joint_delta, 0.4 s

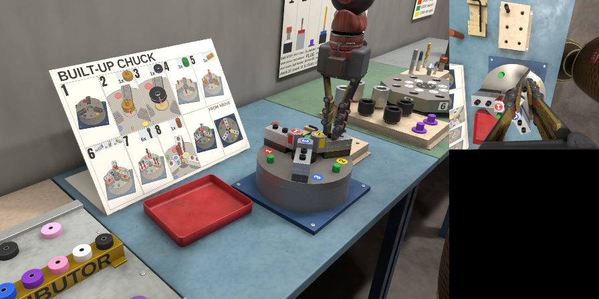R joints -22 1 37 108 0 34 -90, 439 167 151, 0 0 -100, -93 -38 0, 11. Torso joints 205. Camera -93 780 507, 75 -47 -47, -53 -85 1

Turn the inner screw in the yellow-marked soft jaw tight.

R500497500503500500698489
